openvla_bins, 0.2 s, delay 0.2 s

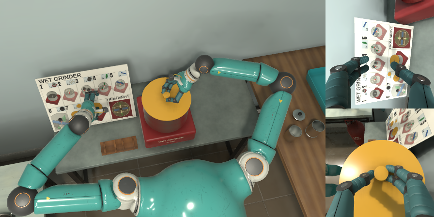R 20 -55 1287, -59 48 65, -23 -87 44, 19, tips 0 -18 144, 12 21 146, -12 16 145. L -289 -27 1288, 5 -37 93, 12 93 36, 48, tips 0 33 145, 12 -32 146, -12 -32 147. Base. Camera 1402, 1 -46 -89

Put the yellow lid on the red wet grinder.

128 128 128 128 128 128 52 128 126 128 128 131 128 128 131 128 128 128 128 128 128 128 98 128 128 128 128 128 128 128 128 128 128 128 128
